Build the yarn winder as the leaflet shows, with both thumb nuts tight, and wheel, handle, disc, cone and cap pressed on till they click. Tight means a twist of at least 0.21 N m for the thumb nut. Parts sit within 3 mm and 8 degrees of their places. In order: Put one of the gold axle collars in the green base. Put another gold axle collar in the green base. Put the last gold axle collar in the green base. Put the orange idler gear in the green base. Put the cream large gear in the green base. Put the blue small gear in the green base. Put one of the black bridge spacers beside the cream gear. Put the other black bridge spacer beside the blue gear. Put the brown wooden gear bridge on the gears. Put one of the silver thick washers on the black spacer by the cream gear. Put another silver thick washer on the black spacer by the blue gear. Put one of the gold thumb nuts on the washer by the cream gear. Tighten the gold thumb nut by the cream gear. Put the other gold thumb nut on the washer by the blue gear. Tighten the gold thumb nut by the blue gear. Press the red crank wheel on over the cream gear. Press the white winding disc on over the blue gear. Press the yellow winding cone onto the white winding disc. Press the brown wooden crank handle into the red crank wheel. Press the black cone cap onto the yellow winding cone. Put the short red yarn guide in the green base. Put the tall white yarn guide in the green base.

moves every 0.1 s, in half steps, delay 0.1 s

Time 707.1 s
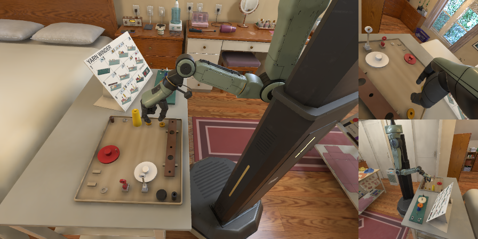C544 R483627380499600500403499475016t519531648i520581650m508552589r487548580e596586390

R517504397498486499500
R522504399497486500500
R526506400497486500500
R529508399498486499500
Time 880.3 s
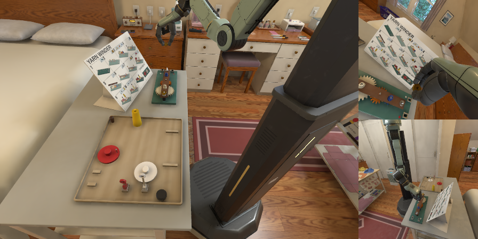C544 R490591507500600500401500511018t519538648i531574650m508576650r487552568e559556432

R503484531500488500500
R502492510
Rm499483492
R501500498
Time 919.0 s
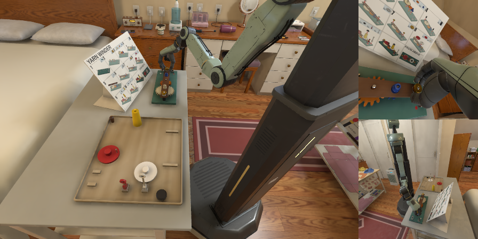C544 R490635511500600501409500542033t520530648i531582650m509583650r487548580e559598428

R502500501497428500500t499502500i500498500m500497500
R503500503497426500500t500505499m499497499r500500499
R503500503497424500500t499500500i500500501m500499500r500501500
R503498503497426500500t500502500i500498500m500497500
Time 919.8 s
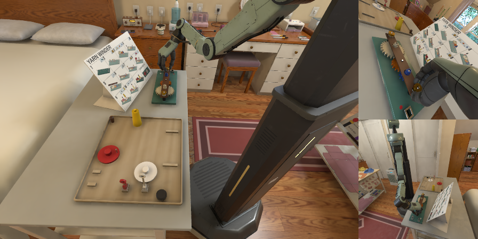C544 R491635512500600500419500442023t520534649i531576650m508577650r487548580e550578456

R503500497500564500500t501514496i499494498m499493497r500500497
R500500497500572500500t503525492i498489496m499486495r500500496
R498500499499576502500t503529489i498486495m499483493
R498500499499576502500r500500496
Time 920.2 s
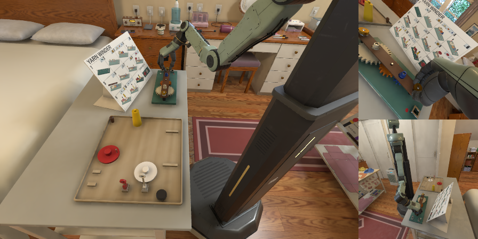C544 R491636512501600500401501486018t520538648i530574649m508577650r487548577e555587446

R498498499502574501500
R498498499503572500500r500500497
R497500500501570498500t502527490r500500497
R497500500500566500500m499483493r500501497
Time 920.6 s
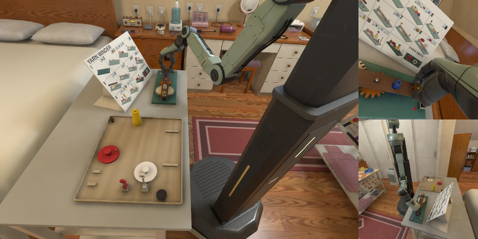C544 R491636511500600500409500542017t520539648i531573649m508577650r487548573e559596431

R497498500502564501500
R497498500500562500500r500501497
R497498500501562498500
R497500500501564498500
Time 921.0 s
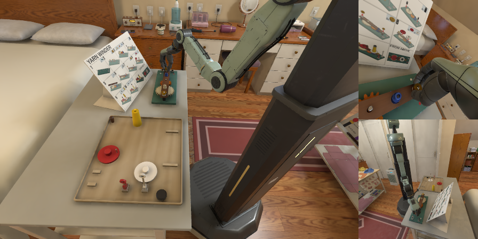C544 R490636511500600499440500580017t520538648i531573649m507576650r487550570e559600422

R497500500500564500500r500501498
R497500503500564500500
R497500503501566498500
R499500502500568497500
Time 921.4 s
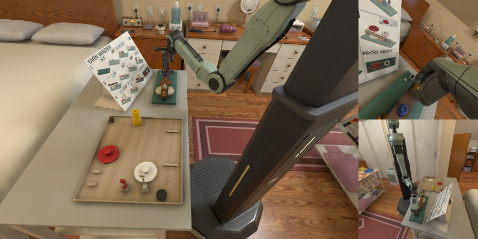C544 R490636512499600500485500599017t520538648i531573649m507576650r487551567e555600420

R497500503498572499500
R497500503498574499500
R499500502498576499500
R500500503498578499500
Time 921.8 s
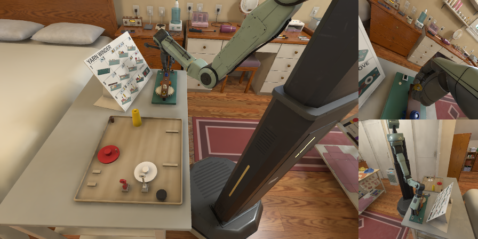C544 R490636512499600500540500592017t520538648i531573649m507576650r487551567e545595424

R500500503498580499500t501525491i498489496m500486494r500501500
R500500503497578497500t500512497i499495499m500493498
R500500503497570497500t501500500i500501500m500499500r500499500
R500500503498566499500t501499500m499500500r500499500
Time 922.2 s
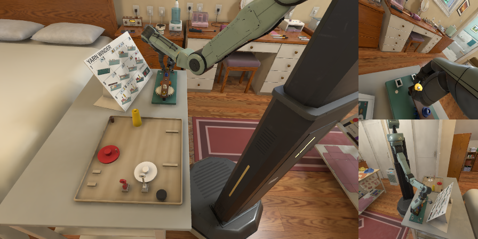C544 R490636513499600501584500554018t519538648i531573649m507577650r487551567e532584433

R502500501498548499500i500501500m500500499
R501500498496522499500t501500500i500501500m500500499
Rt501499499i500503500m500501499
Ri500502500
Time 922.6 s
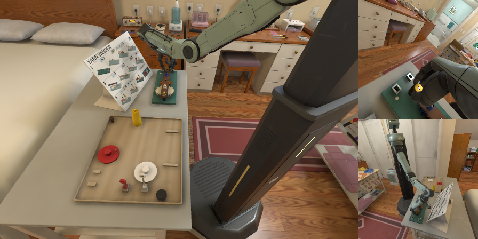C544 R490636513500600501596500528022t520535648i531574649m507579650r487550567e525574441

Rm500501500
hold
R500500500500494500500t500496500i500504500m500503500r500500502
R498500499500470500500t500496501i500505500m501502500r500499506
R498500499500444500500t499496501i500505501m501502500r500499508
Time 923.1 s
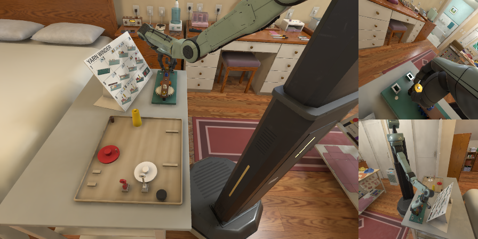C544 R490636513500600500595500530025t520534647i531577649m507580650r487550568e525575441

R500500497500434500500r500499507
R500500497502428501500r500499506
R501500498502422501500r500499504
R501500498500420500500
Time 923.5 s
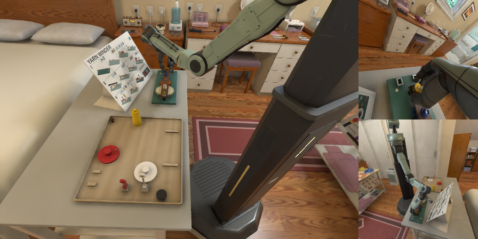C544 R489636512500600500571500571033t519530648i531582650m508582650r487549577e535587431

R501500498502422501500
R500502497502424501500r500500501
R503502497502428501500
R501500498500430503500
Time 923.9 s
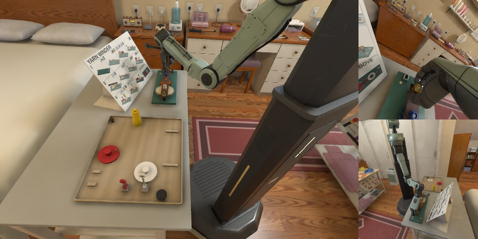C544 R489636512501600500518500598033t519530648i531582650m508582650r487548579e548596422

R501500498500432503500
R503500500500434503500
R503500500499436502500
R503502500499436502500
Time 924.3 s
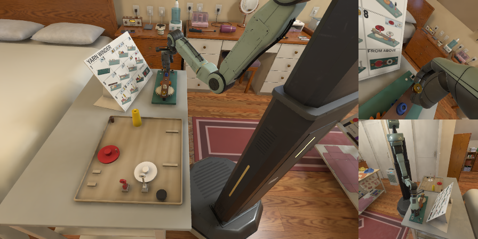C544 R490635512500600500466500594033t519530648i531582650m508582650r487548580e556600420

R502500501499438502500i500501500
R502500501499438502500
R502500501499436502500
R502500501499436502500
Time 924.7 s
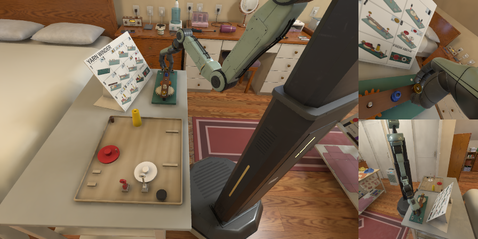C544 R490636511501600500426500567033t519530648i531582650m508582650r487548580e559599424

R502500501499432502500
R502500501499430502500
R502500501497428500500t500503500i500497500m500497500
R503500503497426500500m500499500
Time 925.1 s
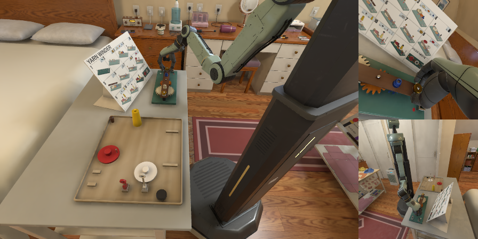C544 R490636511500600501402500521033t519530648i531583650m508582650r487548580e558595434

R503498503497424500500t500500501i500499500
R502498501497426500500t500502500i500497500m500498500
R502498501497430500500t500504500i500494500m500496500
R502498501498438499500t500506500m500496500
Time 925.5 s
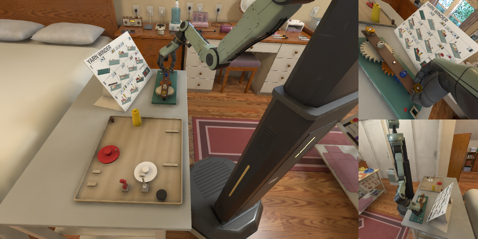C544 R491636512500600501406500465030t519532649i531580650m508581650r487548580e553584449

R500496500498484499500i500494500m500495500
R498498499498538499500t500501500i500499500m500501500
R500500497500564500500t501511497i499494498m500496498r500500499
R501500498500574500500t503522492i498490496m500490495r500500496
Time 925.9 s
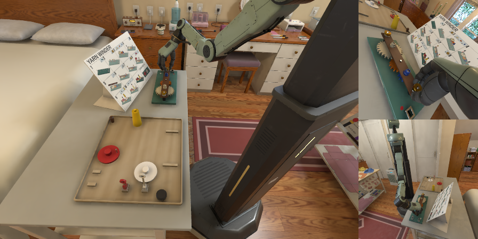C544 R491636512500600500412500453022t519535649i531574651m508577650r487548580e551581453

R498500499500578500500t504530489i498486495m499485494
R498500499500578500500i498486495m499484494r500500496
R498498499502574501500t503528489i498485495m499484494r500500497
R498498499502572501500r500500497
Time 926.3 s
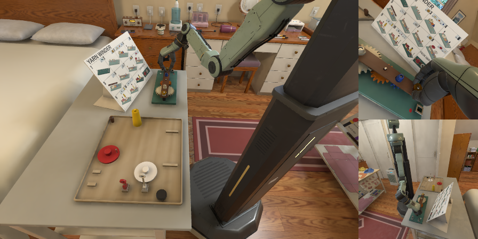C544 R491636512501600499400501509017t520538648i531573650m508577649r487548576e557593438

R497498500502570501500t503528489i497486495r500500497
R497498500500566500500r500501497
R497498500501564498500t503527490i497487495m500486494r500501497
R497498500501564498500t503525491i497488496r500501497
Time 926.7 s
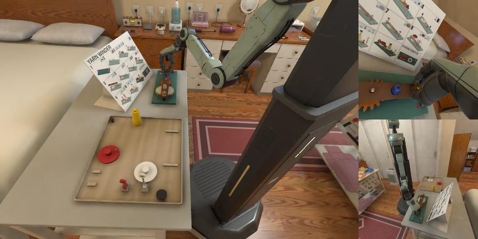C544 R490636511500600499419500559017t519538648i531572650m508577650r487548572e560599426

R497498500503564500500
R497500500501562498500t503524492i498489496m499487495r500501498
R497498500500564500500t503523492r500502499
R499498502500566500500
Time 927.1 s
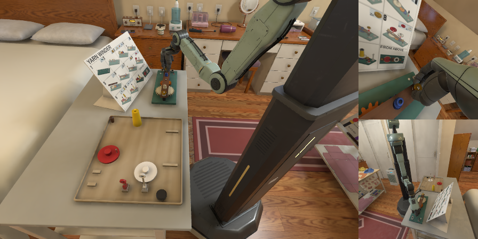C544 R490636512500600500456500590017t520538648i531572650m508577650r487550569e558600420

R499500502501566498500r499501499
R497500503500568497500
R497498503498570499500
R497498503498574499500
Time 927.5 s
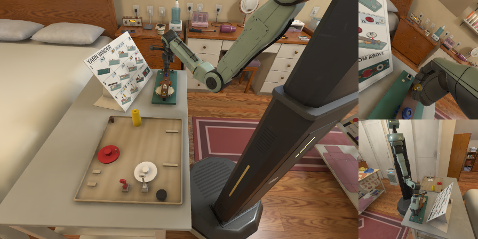C544 R490636512499600500507500600017t520538648i531572650m507576649r486551567e551598421

R499498502500576497500
R499498502500578497500
R499498504498580499500t502521493i498491497m500489496
R500498503498576499500t501509498i499496499m500495499
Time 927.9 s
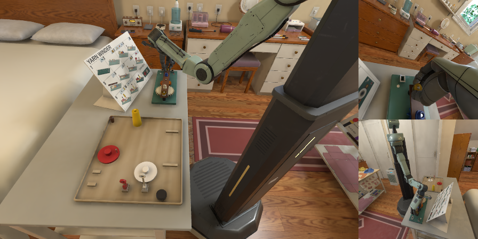C544 R490636512499600501560500580017t520538648i531572649m507576649r486551567e538590428

R500498503498570499500t501500500i500501500m500499500
R500498503497566500500t501499500m500501500
R500498500497546500500i500501500
R500498500497520497500t501500500i500501500m500500499
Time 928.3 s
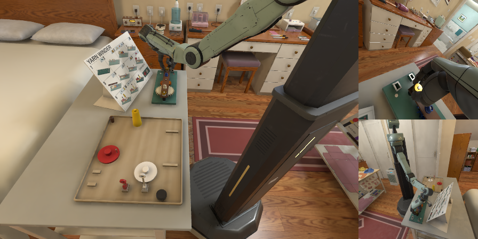C544 R490636513499600501593500536021t519536649i531573650m507578650r486551567e526577439

Rt501499500i500503500m500501499
R501500498t501498500i500503500m500502499
Ri500502500
Rm500501500
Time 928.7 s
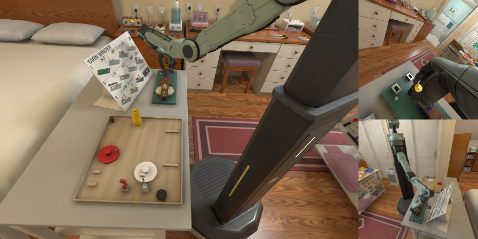C544 R490636513501600500596499528024t520534649i531576650m507580649r486551567e524574442

R500500500499490502500t500498500i500504500m500501500r500498505
R498500499499466502500t500497500i500506500m501502500r501497507
R500500497500444500500m501501500r501498509
R500500497503434500500r501499507
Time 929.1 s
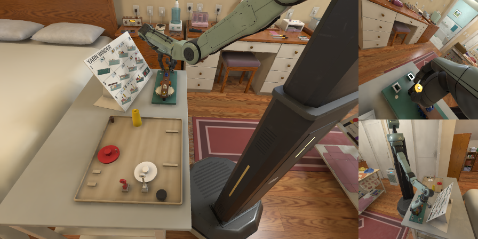C544 R490636513500600499592500539029t520532649i531579650m507582649r486549571e527577439

R500500497502426501500r500500505
R500502497500420500500t500499500
R501502498502420501500
R501500498502424501500r500500501
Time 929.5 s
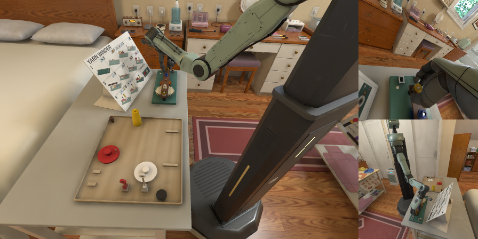C544 R489636512500600499557500582032t520531648i531582650m508582649r487548579e538590428

R501500498502426501500
R501500498502428501500
R501500498500430503500
R503500500500432503500
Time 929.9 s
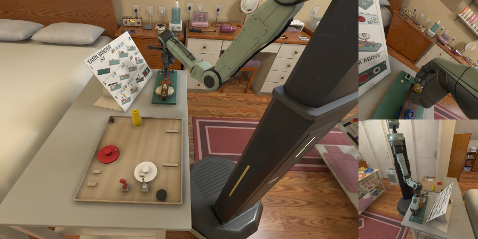C544 R489636512501600500503500600033t520530648i531582650m508582649r487548580e551598421

R503502500499434502500
R501500498499436502500
R503500500500438503500
R502500501500438503500
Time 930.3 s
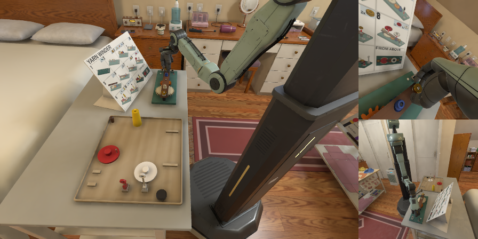C544 R490636511501600500453501588033t520530648i531582650m508582649r487548580e557600421

R502500501499436502500
R503500500499436502500
R503502500499436502500
R502500501499432502500
